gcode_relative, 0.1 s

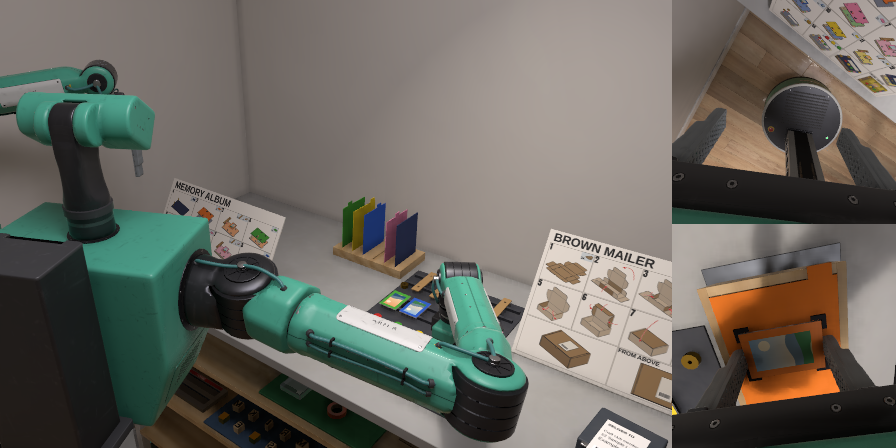R 317 -589 68, -2 0 -100, -91 42 2, 75. L 454 211 394, 0 0 -100, 0 -100 0, 110. Base. Camera -703 -574 893, 87 20 -44, 22 -98 0

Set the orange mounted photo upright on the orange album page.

T1 G91 G1 X0.0 Y0.0 Z0.0 A0.0 B0.0 C0.0 S84.8
